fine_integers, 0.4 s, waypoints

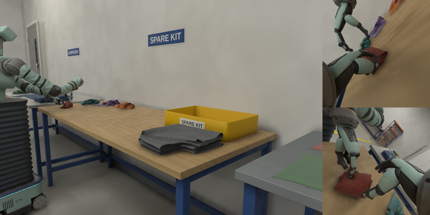R 531 -110 93, -2 22 -98, -11 97 22, 69, tips 12 -2 104, 18 80 105, 3 80 105. L 435 -96 20, 19 -1 -98, -98 8 -19, 0, tips 28 -65 79, 24 -92 101, 5 -33 53. Base. Camera -671 -2087 349, 79 59 -16, 60 -80 0
53104,-11020,9347,1775,-31119,-3413,6944,1242,-174,10412,1794,8047,10541,301,8012,10499,43455,-9584,2015,-20382,22062,-2098,0,2787,-6510,7905,2397,-9199,10141,483,-3329,5348,0,0,0

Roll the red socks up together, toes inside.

53178,-11633,9365,1760,-30841,-4929,6983,1247,-181,10411,1786,8094,10561,306,8028,10500,43462,-9572,1967,-20391,22073,-2073,0,2786,-6504,7901,2369,-9089,10174,485,-3331,5339,-3,6,0
